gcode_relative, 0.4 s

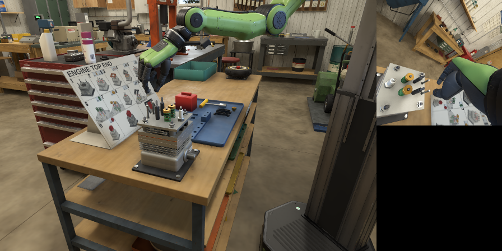R 729 -176 1052, 15 -22 -96, 96 27 9, 7, tips 15 31 125, 16 62 125, 7 43 74, -10 40 66. Base. Camera 917 481 1240, -38 -83 -42, -91 42 -1

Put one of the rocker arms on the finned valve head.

G91 G1 X-0.1 Y0.3 Z22.1 A-0.1 B-0.1 C-0.1 S7.1
